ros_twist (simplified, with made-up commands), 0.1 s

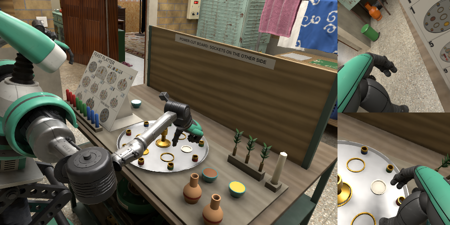R 533 -381 98, 2 28 -96, 99 -12 -2, 67, tips 15 6 124, 24 88 126, 6 88 125, -10 41 66, -22 39 60. L 410 456 203, -1 0 -100, -98 -17 1, 67, tips 15 -6 125, 24 -88 126, 6 -88 125, -10 -40 66, -22 -39 60. Base. Camera -71 -927 620, 61 65 -45, 75 -66 7

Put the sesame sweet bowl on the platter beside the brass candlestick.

right_twist: {linear: {x: -0.009, y: -0.231, z: -0.031}, angular: {x: -0.52, y: 0.07, z: -0.35}}
right_gripper: {position: 0.067}
right_thumb: {thumb_x: 0.000, thumb_y: 0.000, thumb_z: 0.000}
right_index: {index_x: 0.000, index_y: 0.000, index_z: 0.000}
right_middle: {middle_x: 0.000, middle_y: 0.000, middle_z: 0.000}
right_ring: {ring_x: 0.000, ring_y: 0.000, ring_z: 0.000}
right_little: {little_x: 0.000, little_y: 0.000, little_z: 0.000}
left_twist: {linear: {x: 0.000, y: 0.000, z: 0.000}, angular: {x: 0.00, y: 0.00, z: 0.00}}
left_gripper: {position: 0.067}
left_thumb: {thumb_x: 0.000, thumb_y: 0.000, thumb_z: 0.000}
left_index: {index_x: 0.000, index_y: 0.000, index_z: 0.000}
left_middle: {middle_x: 0.000, middle_y: 0.000, middle_z: 0.000}
left_ring: {ring_x: 0.000, ring_y: 0.000, ring_z: 0.000}
left_little: {little_x: 0.000, little_y: 0.000, little_z: 0.000}
cmd_vel: {linear: {x: 0.000, y: 0.000}, angular: {z: 0.00}}
